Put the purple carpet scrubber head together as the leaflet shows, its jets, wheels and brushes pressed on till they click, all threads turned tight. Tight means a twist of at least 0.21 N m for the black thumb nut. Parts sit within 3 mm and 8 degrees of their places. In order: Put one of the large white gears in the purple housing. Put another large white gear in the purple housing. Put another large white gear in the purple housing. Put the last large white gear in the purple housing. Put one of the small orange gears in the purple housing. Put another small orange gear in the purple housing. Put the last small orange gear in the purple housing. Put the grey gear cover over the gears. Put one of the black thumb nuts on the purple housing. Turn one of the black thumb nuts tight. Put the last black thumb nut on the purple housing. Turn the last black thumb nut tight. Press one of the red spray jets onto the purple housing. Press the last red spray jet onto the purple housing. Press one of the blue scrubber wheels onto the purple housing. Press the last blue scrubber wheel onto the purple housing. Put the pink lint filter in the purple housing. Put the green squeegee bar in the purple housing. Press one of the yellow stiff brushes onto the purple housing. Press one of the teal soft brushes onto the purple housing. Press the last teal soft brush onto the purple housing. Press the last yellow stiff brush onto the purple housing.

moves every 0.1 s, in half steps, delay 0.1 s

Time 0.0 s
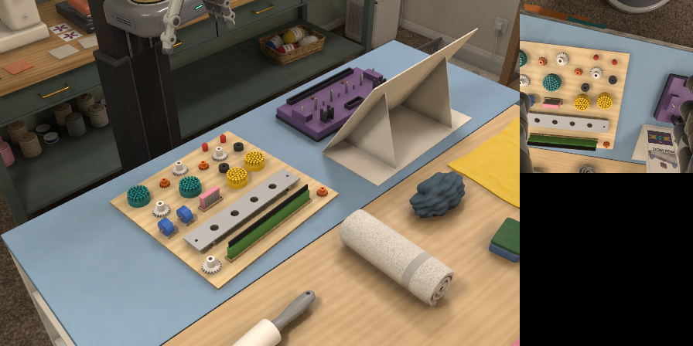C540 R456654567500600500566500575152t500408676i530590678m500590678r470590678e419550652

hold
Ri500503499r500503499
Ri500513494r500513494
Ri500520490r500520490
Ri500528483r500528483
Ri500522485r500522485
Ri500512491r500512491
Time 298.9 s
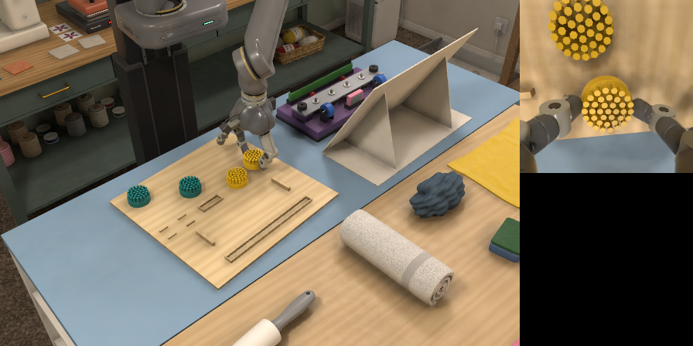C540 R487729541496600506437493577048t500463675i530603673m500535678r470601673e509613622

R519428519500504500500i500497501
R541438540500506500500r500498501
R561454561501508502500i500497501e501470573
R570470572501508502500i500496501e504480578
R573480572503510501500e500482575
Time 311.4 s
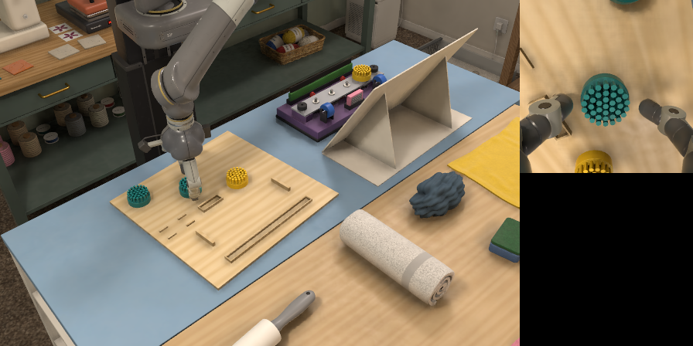C540 R447729517498600506468493594069t500453676i530625657m500545678r470624657e494617590

R500510500
hold
hold
Rt500504500m500496500
Rt500505500m500495500
Rt500505500
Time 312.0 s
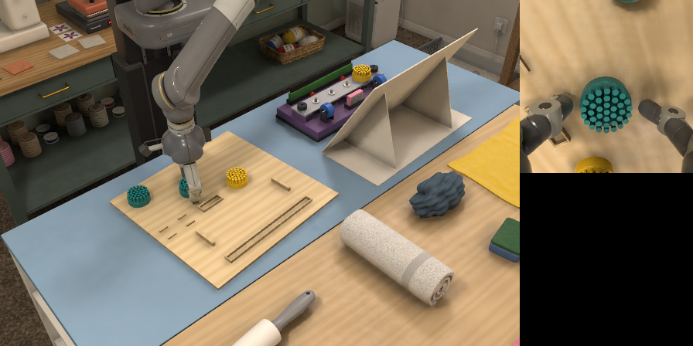C540 R447731517498600506468493594066t500454676i530625657m500544678r470624657e494619590

Rt500505500m500495500
Rt500505500m500495500
Rt500505500m500495500
Rt500505500m500495500
Rt500505500m500495500
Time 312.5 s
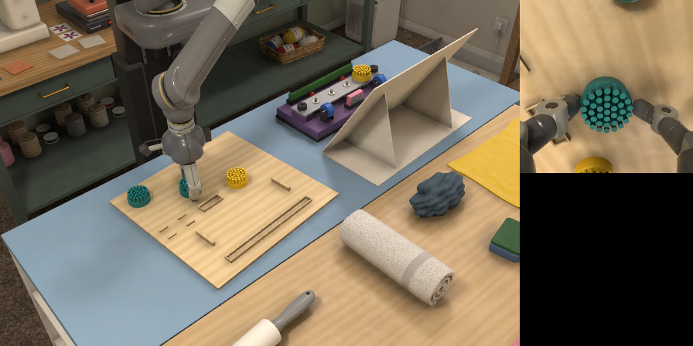C540 R447731517498600506468494595053t500460676i530625657m500537678r470624657e494619590

Rt500503499m500496499
Rt500509498i500497503m500486497r500497503
Rt500515496i500493506m500477493r500493506
Rt500516496i500492507m500475493r500491508
Rt500517496i500492506m500475493r500492506
Rt500517496i500492506r500492506
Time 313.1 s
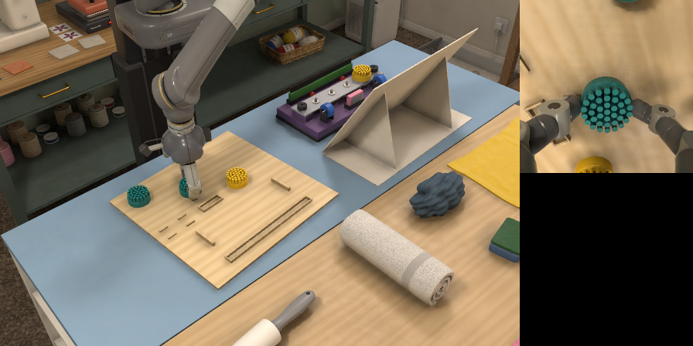C540 R447731517498600506468493595048t500463675i530618663m500534677r470618663e494618590

Ri500492506r500494505
Ri500492505
hold
R500498500r500498501
R500482500502498499500i500495503r500496502
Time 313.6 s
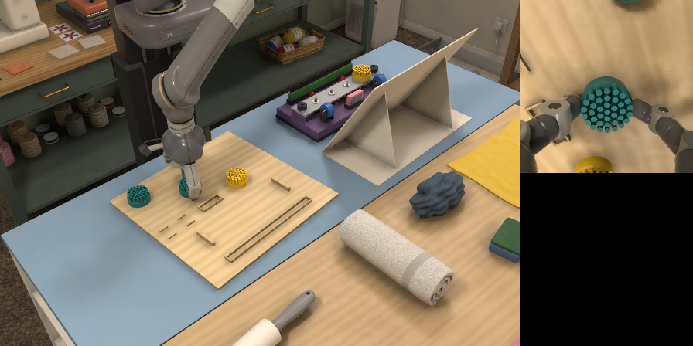C540 R447731517498600506468494595047t500463676i530606671m500534677r470609670e494618590

R502466503i500493504r500495503
R522458520500498500500r500495503e516474533
R543458539501496502500r500495503e529472555
R565466556501492502500e537470571
R576476566500490500500e539470582
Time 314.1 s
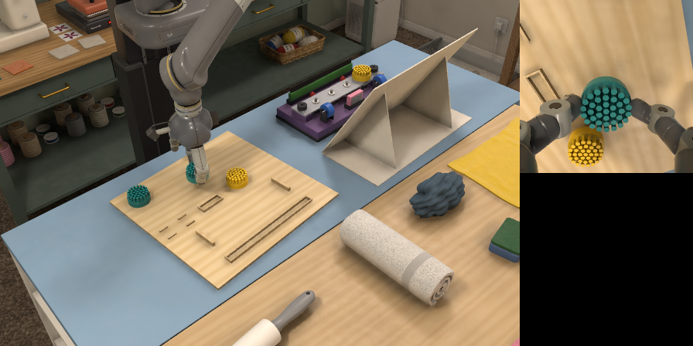C540 R454721523497600506465493593046t500464675i530599675m500533678r470601674e496613596

R581482570500490500500e536472588
R579484571500490500500e529476588
R579484571502488499500e523476587
R579484571503488501500e519476587
R581484570503488501500e513478586
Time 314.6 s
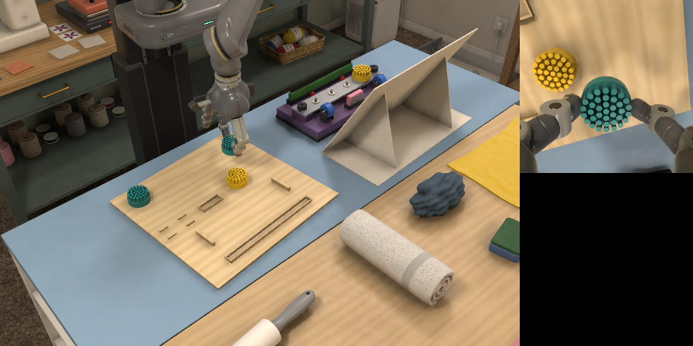C540 R476716543497600505456494589046t500464675i530599675m500533678r470600674e505605621

R582484571502488499500e509480586
R580484572500486500500
R579484571500486500500
R581484570502488499500
R581484570502486499500
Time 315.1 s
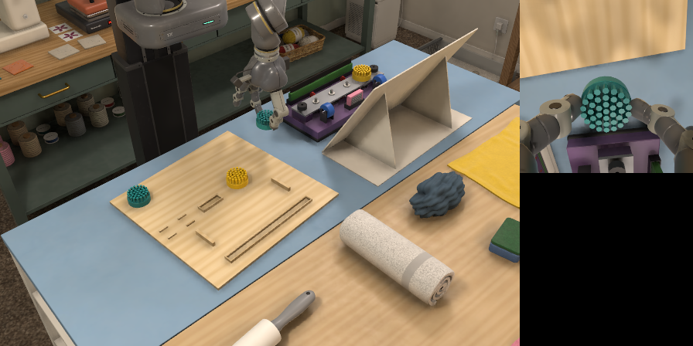C540 R496712561496600505446494584046t500464675i530599675m500533678r470600674e507599646

R579484571502486499500e491490572
R580484572502486499500
R581484570500486500500
R580484568500488500500
R579484571502488499500
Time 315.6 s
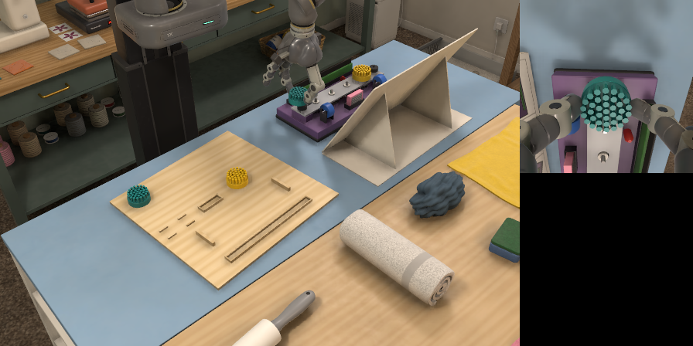C540 R520707583496600504434494575046t500464675i530599675m500533678r470600674e503596666

R580484572502488499500e488500545
R579484571502488499500
R581484570500488500500
R581488570500490500500
R578494569502492499500
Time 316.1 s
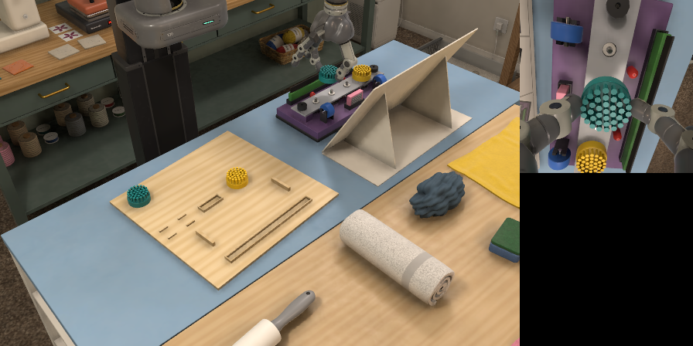C540 R543703603495600504426494567046t500464675i530599675m500533678r470600674e499595678

R563512555502492499500
R543530539502494499500e511528514
R521538518502496499500
R506536506
R499522498
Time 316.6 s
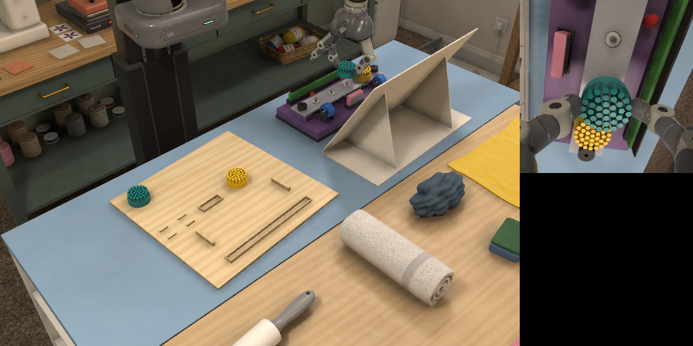C540 R555709615494600504423493563046t500464675i530599675m500533678r470600674e501601683

hold
R499500498499500498500
hold
hold
R500506500498500497500
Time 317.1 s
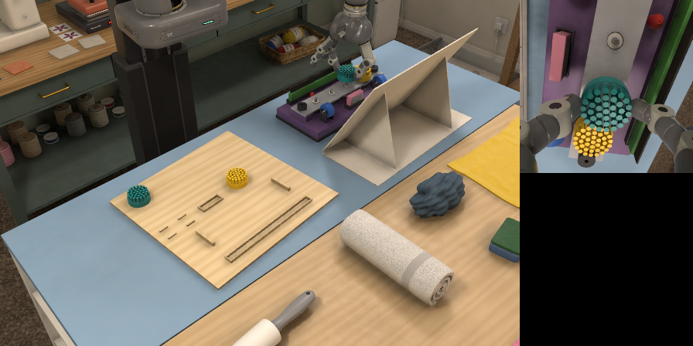C540 R555711615495600504423494563046t500464675i530599675m500533678r470600674e502602683

R500514500496500493500
R500516500497500495500
R500514500
R499514498
R500514500
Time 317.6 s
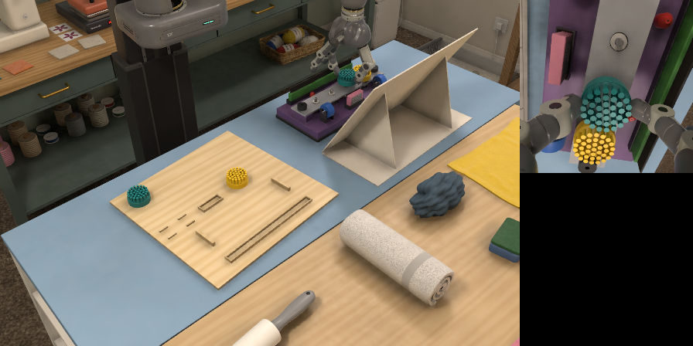C540 R555715615499600502423498563046t500464675i530599675m500533678r470600675e502603684

R500510500
hold
hold
hold
R498506501t500524493i500499500m500465487r500501499
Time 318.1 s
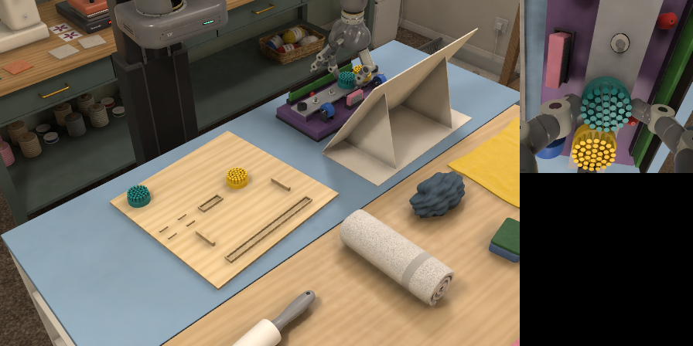C540 R555717614499600502423498563046t500464675i530599675m500533678r470600675e502605684

R500514500t500527491m500460484r500500499
R498520501t500528491i500498500m500459483
R498526501500500500500i500497501r500497501
R498526501r500495502
Rt500526492m500461486
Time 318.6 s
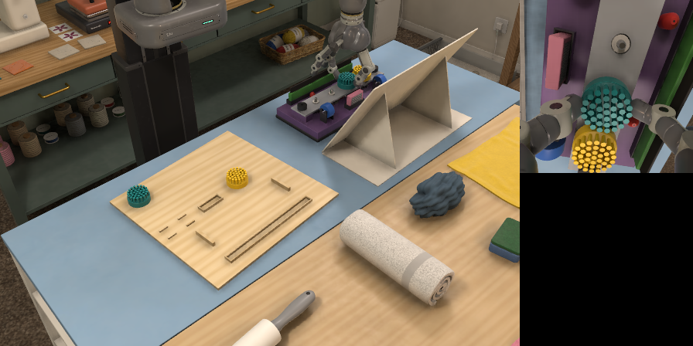C540 R555717614500600502423499563045t500465675i530596676m500533677r470599674e503605684

R500516500t500522494i500501500m500467489r500498501
R498506501t500518495i500503499m500472492r500503499
R498498501t500516496i500505497m500474493r500505498
R498492501t500517496i500505497r500506497
R500490500t500518495i500505497m500473491
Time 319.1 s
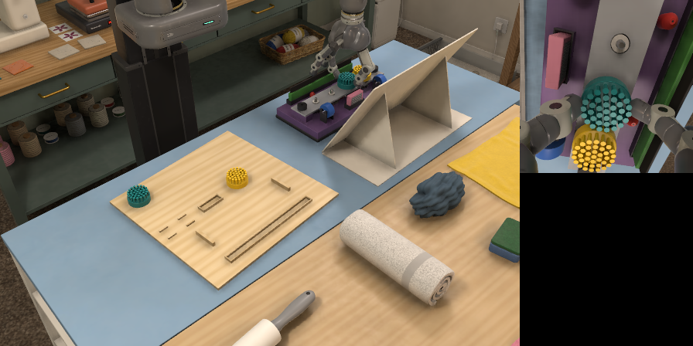C540 R555717614499600502423498563046t500464675i530598675m500533677r470598675e502604684

R500492500t500520495m500472491r500503498
R500492500t500521494m500471490
Rm500470490
Rt500516496i500500501m500476493
Rt500505499i500499500m500492498
Rt500499500i500499500m500501500
Rt500498500m500502500
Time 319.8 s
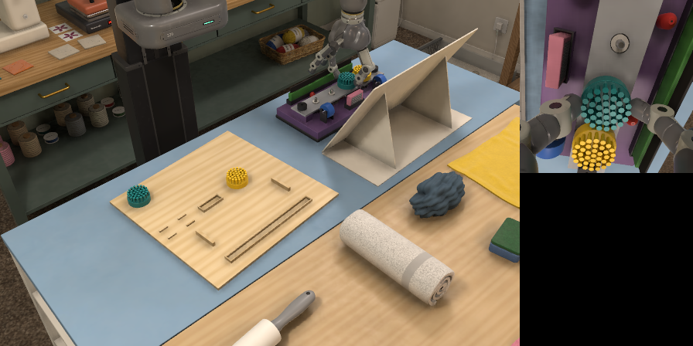C540 R555716614499600502423498563047t500463676i530602673m500534678r470603672e502604684

Rt500497500m500503500
Rt500496500m500503500
Rt500493500i500510494m500506500r500510494
Rt500495500i500513492r500514491
Rt500497500i500513491r500514490
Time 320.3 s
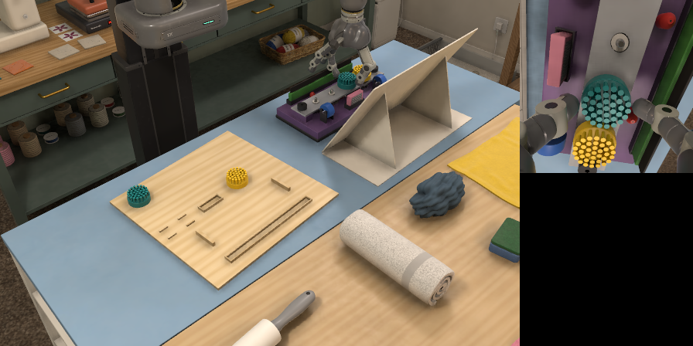C540 R555716615499600502423498563058t500458676i530607669m500539678r470608669e502604684

Ri500511493r500512491
R500498500i500508494r500508494
R500482500i500507495r500506496
R495466496t500496500i500503497m500504500r500503498
R475460483i500505496
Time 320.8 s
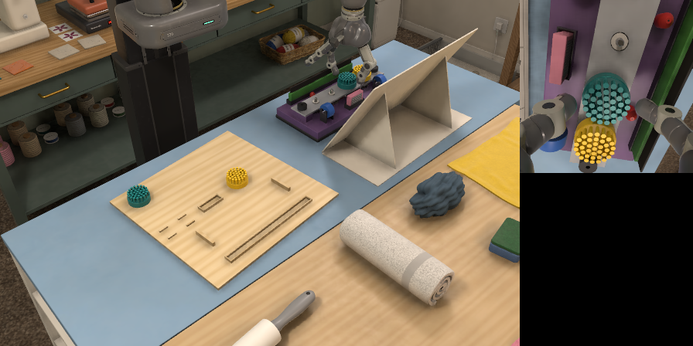C540 R555713614499600502423498563062t500457676i530621661m500542678r470624658e501603684

R451466467t500496500e488478496
R431480449501502502500
R417496439
R412502435500502500500
R410502436500502500500
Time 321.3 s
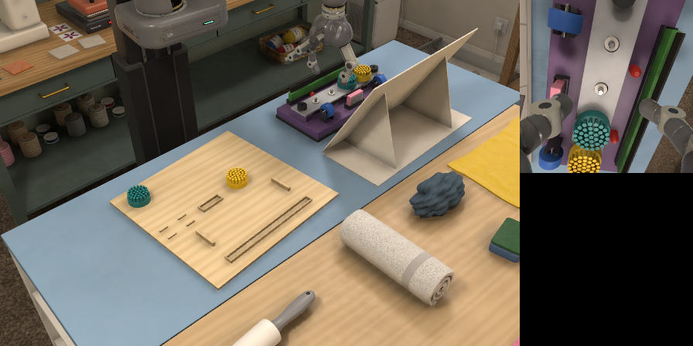C540 R539707602499600502423498564069t500453676i530625657m500545678r470624657e499596681

R411504437501502502500r500500499e510496468
R410504436499502503500
R410504436499504503500r500501499
R411504437r500503497
R410504436r500503497e513504445
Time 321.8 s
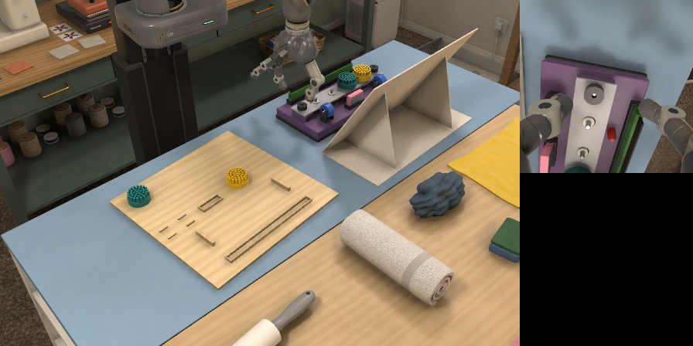C540 R514708584498600503425497566069t500453676i530625657m500545678r470621660e501594670

R413504436499502503500r500505496e513508442
R413504436499504503500r500503497e512508436
R413502436e509508431
R410504436501504502500r500504496e507508425
R411504437r500503497e505510421
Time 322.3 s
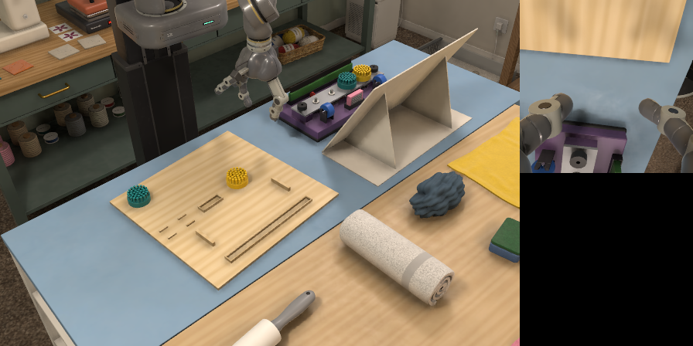C540 R490710566498600503426496567069t500453676i530625657m500545678r470620661e504595652

R411504437e500512420
R410504436499502503500e496514418
R410502436499504503500r500503497e489512415
R413502436e487516414
R411504437498504501500r500503497e481520413
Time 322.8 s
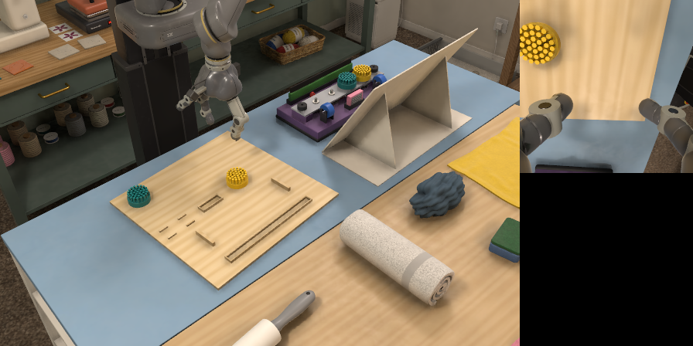C540 R465711547497600504428494569069t500453676i530625657m500545678r470619662e504598628

R413506436r500503497e476520412
R413504436r500503497e469520413
R412504435499502503500
R410504436499504503500
R411502437
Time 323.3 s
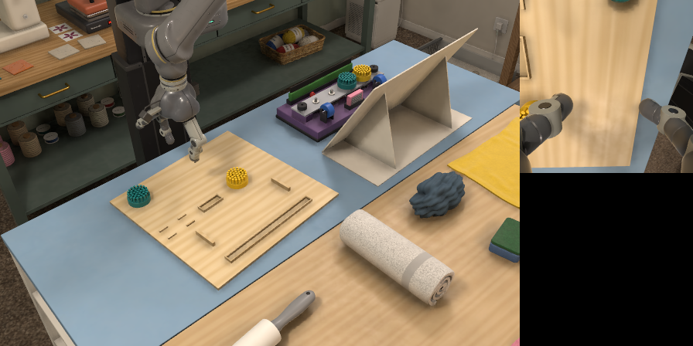C540 R443712531496600505429494570069t500453676i530625657m500545678r470616664e496603603

R411504437500502500500r500506495
R414506438e446528425
R424512446498502501500
R440520457r500505496
R466528476r500505496
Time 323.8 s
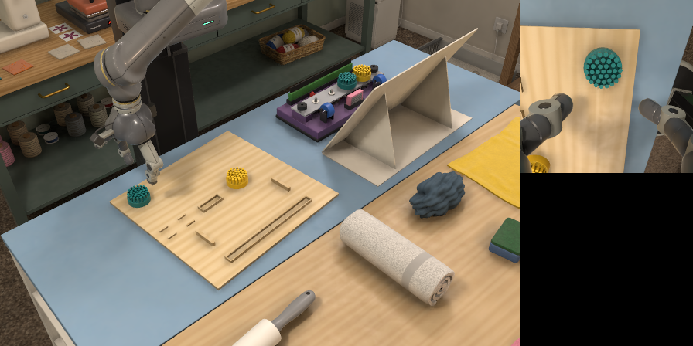C540 R418714513496600506431493572069t500452676i530625657m500545678r470618662e482610581

R490532492r500505496
R502522499r500504496
hold
Rr500503497
hold
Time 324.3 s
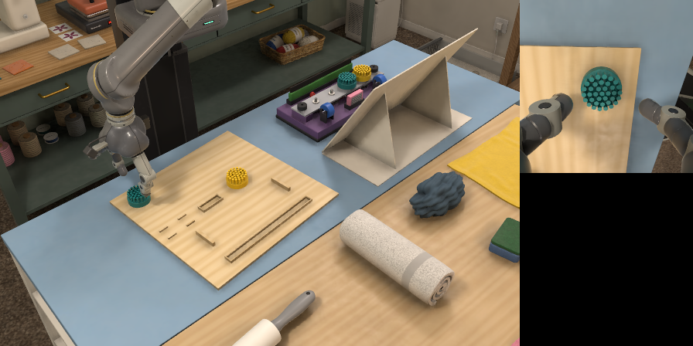C540 R416720510495600505431493572069t500452676i530625657m500545678r470621660e478614577

R500502500r500503497
R502518499r500504496
R502534499
R502540499
R500536500
R501530502
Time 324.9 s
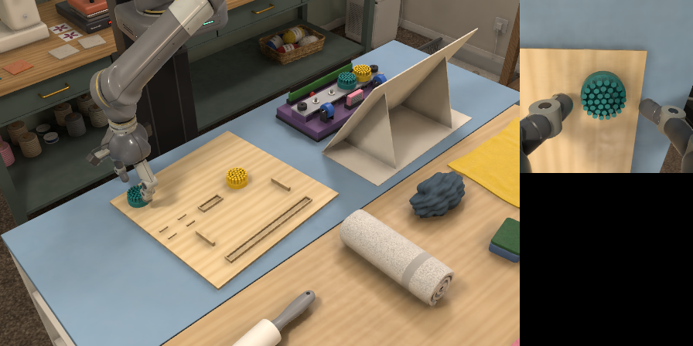C540 R416726510495600505431493572069t500452676i530625657m500545678r470621660e478617575

R500522500
R500512500
hold
hold
Rt500504500m500496500r500503497
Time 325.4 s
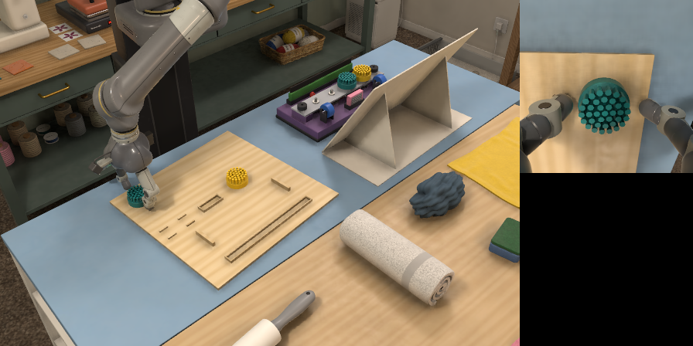C540 R416731510495600505431493572069t500452676i530625657m500545678r470621660e478620574

Rt500505500m500495500
Rt500505500m500495500
Rt500505500m500495500r500504496
Rt500505500m500495500
Rt500505500m500495500
Rt500505500m500495500
